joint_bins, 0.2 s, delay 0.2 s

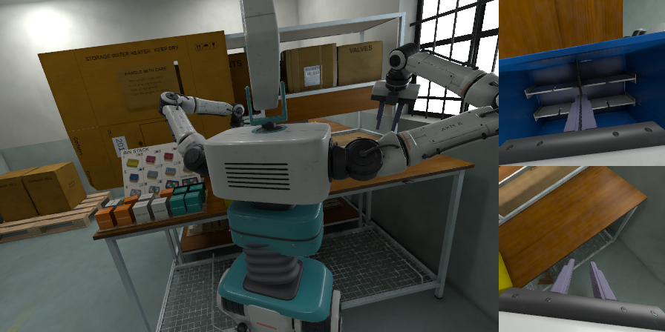R joints 145 73 -106 115 106 -94 57, 425 -327 1209, 45 9 -89, -20 -96 -20, 38. L joints -36 136 37 103 -59 80 -21, 429 306 1062, -5 9 -99, -85 -52 0, 2. Torso joints 387. Base. Camera -562 -224 1430, 85 41 -33, 38 -91 -14

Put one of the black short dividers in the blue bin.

128 128 128 128 128 128 128 75 128 127 128 128 127 128 127 5 128 128 128 128
